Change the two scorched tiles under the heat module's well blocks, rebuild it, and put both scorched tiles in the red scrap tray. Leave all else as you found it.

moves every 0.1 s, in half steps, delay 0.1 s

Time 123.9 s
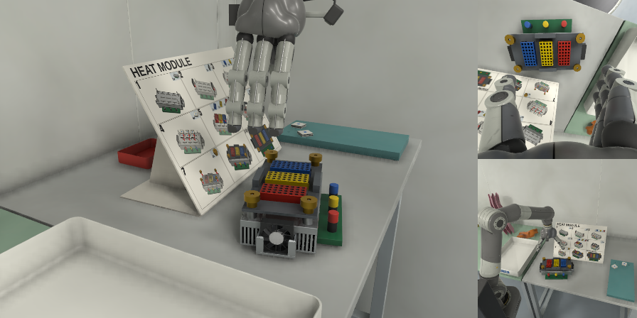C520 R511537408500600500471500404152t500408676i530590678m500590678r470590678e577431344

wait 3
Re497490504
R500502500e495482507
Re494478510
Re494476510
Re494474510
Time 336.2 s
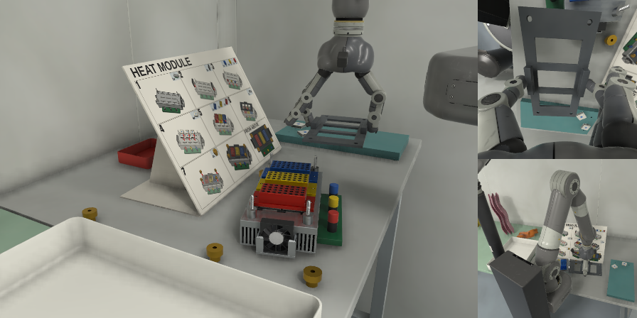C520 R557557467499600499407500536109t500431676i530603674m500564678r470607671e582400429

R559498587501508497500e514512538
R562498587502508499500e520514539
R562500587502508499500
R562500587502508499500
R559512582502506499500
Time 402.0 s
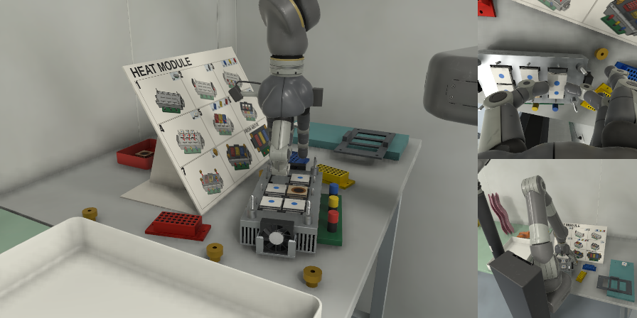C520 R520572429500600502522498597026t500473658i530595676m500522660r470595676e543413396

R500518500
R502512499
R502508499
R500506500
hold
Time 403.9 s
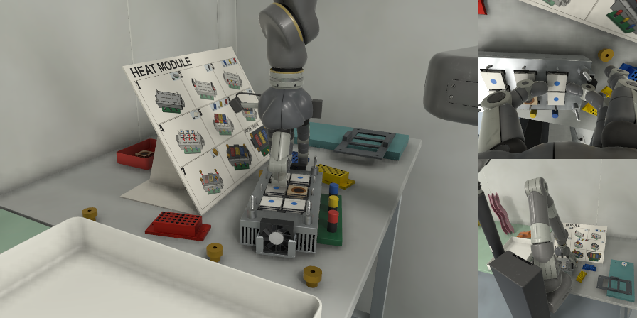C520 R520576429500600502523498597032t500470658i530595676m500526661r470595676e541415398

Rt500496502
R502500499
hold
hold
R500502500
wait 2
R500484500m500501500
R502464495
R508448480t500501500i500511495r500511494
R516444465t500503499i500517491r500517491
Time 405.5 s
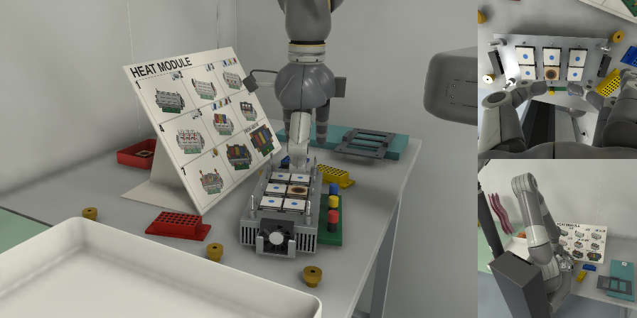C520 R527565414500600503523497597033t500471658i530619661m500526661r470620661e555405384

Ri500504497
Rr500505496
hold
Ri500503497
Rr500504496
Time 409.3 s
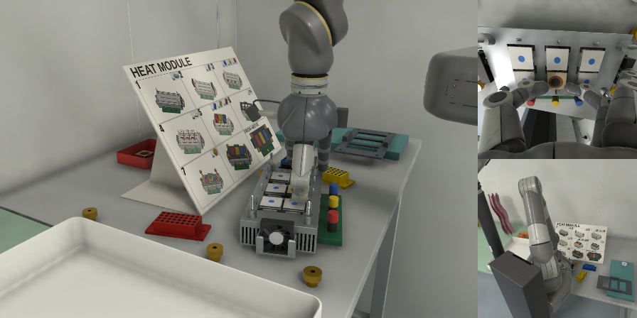C520 R528576413501600504523496597026t500473658i530615665m500522661r470608670e546411390

R499470498i500493505
R499468498i500497502r500495503
R500474500r500495502
R500484500
hold
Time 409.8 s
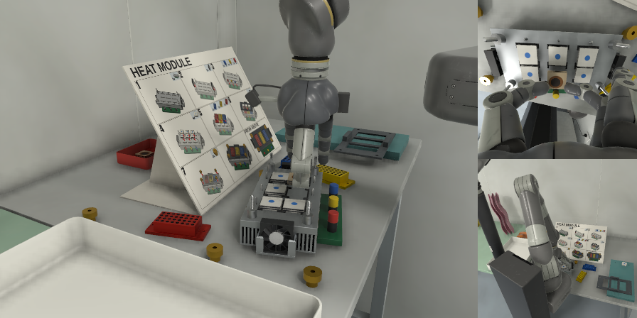C520 R527569413500600503522497597026t500473658i530608670m500522661r470599674e552407386

Ri500499500r500496502
hold
Ri500503498r500507496
Ri500507495r500508496
Ri500507495
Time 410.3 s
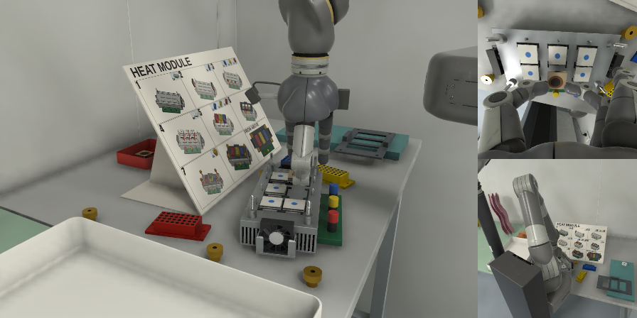C520 R527569413501600503523497597026t500473658i530609669m500522661r470599674e552407386

Ri500507495r500507496
Ri500507495r500507495
Ri500507495r500507495
Rr500507495
Rr500507495
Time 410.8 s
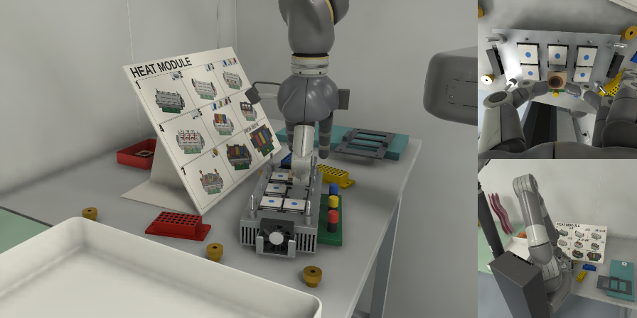C520 R527569413501600503523497597026t500473658i530620661m500522661r470610668e552407386

hold
hold
R497476504
R493450508
R481430521500504500500
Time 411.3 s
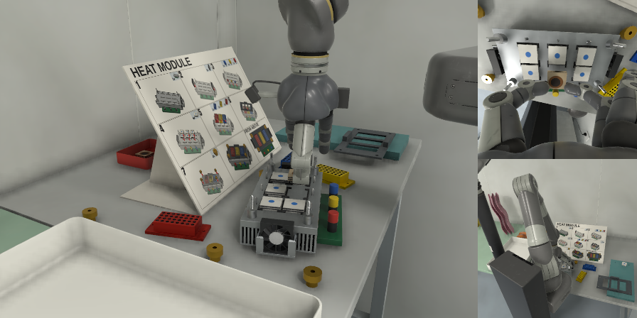C520 R527565414501600503522497597026t500473658i530620661m500522661r470616663e557404383

R467424537500506500500
R454422550499508498500
R450422557499510498500
R448424557502510499500e511494499
R449424555502510499500e504498498
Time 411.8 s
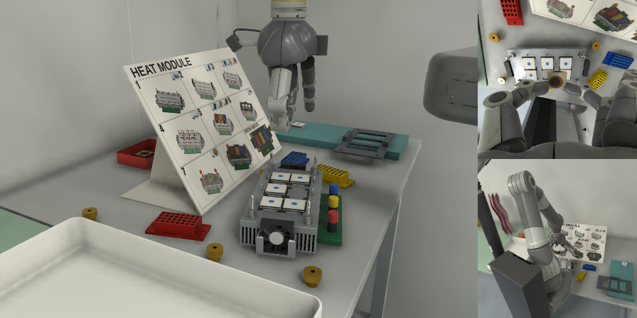C520 R516544425500600502529498596026t500473658i530620661m500522661r470616663e566400383

R449424555500510500500
R448424557500508500500
R448424557500508500500
R447424556500510500500
R444430557502510499500
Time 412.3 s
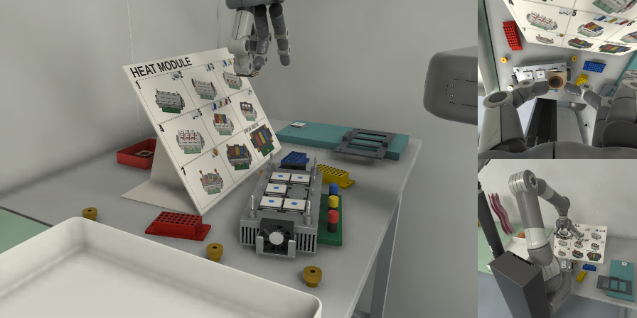C520 R502523440500600502537498593026t500473658i530620661m500522661r470616663e565400385

R439436562501508497500
R434448565499506498500
R428460566500506500500
R424474567
R420484567501504502500
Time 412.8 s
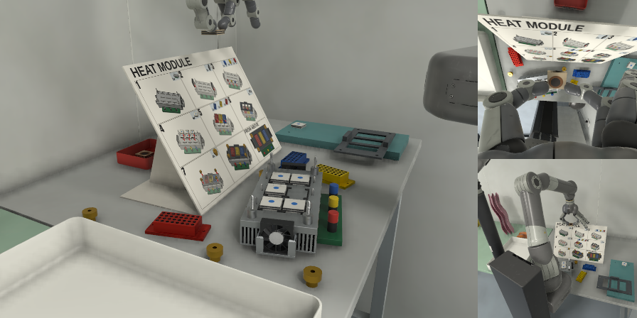C520 R484508457502600502544497590026t500473658i530620661m500522661r470616663e549409392

R418494568
R418500568499502503500e430568553
R419502566499502503500
R420502563501502502500
R427512559
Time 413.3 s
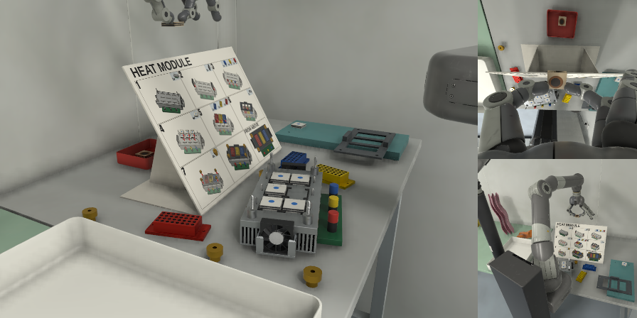C520 R462507475502600502546497589026t500473658i530620661m500522661r470616663e530429408

R434524556502502504500
R441546548
R453570540499502503500
R467592528
R482602513
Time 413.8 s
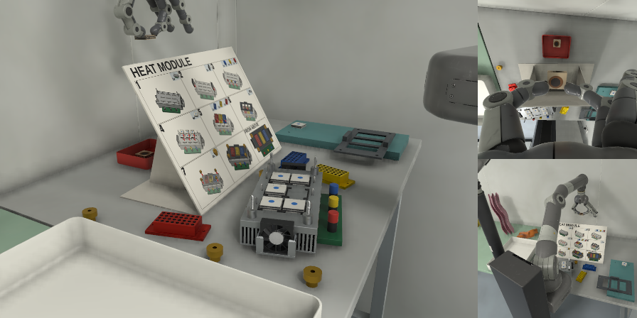C520 R446519487503600502547497588026t500473658i530620661m500522661r470616663e521453426

R493604504502500504500
R499604498
R500606500
R500608500
R499606498
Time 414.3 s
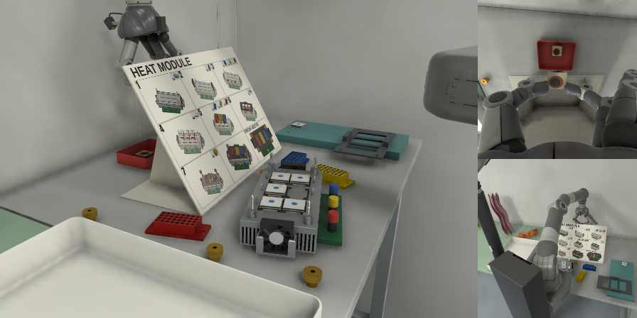C520 R445548489502600502547498588026t500473658i530620661m500522661r470616663e518463425

R500602500
R500590500e490546498
R500570500
R499542498
R500516500
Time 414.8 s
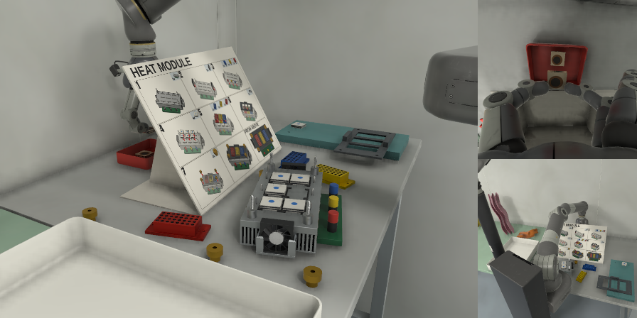C520 R445572488502600502547498588026t500473658i530620661m500522661r470616663e516474426

hold
hold
hold
hold
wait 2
R512518494
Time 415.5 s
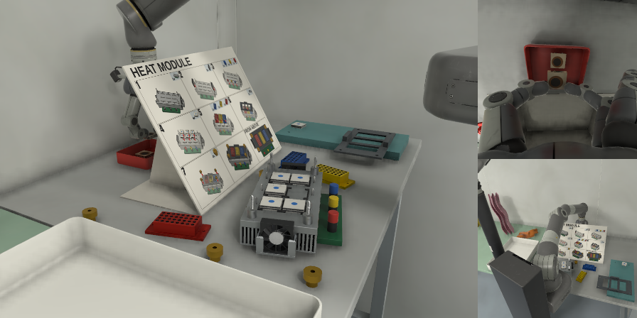C520 R445573488501600502547498588026t500473658i530620661m500522661r470616663e516474426

R521536487
R516546487
R509546495
R504540500
R501526502
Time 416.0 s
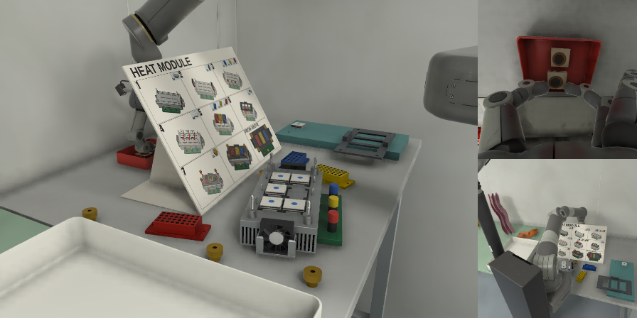C520 R448584486501600502547498588026t500473658i530620661m500522661r470616663e515476425

R502512499
hold
hold
hold
Rt500506497i500502498m500491496r500504497
Rt500502499i500501499m500497499r500501499
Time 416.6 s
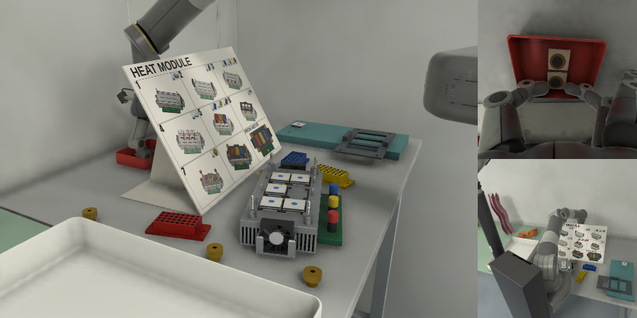C520 R448586486501600502547498588026t500473658i530620661m500522661r470617662e515477425

Rt500499500i500501500m500501500r500499500
Rt500498500i500501499m500502500
Rt500497500i500501499m500503500r500499501
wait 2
Rt500497500
Rm500503500
hold
Rt500497501m500504501
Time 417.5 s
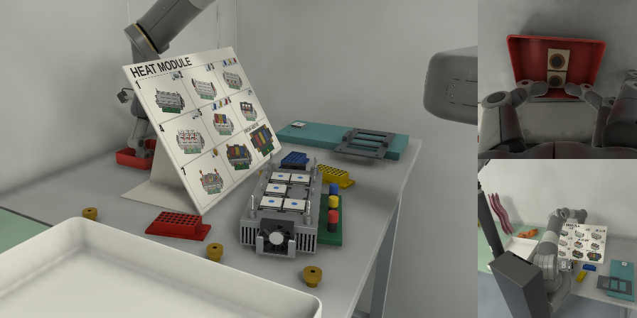C520 R448586486501600502547498588030t500471658i530620661m500524660r470616663e515477425

hold
Rt500497501m500504501
Rm500505501
R500500500t500497501
Rm500505502
Rt500496501
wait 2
R500492500
R500482500
R498468501t500498501m500502501
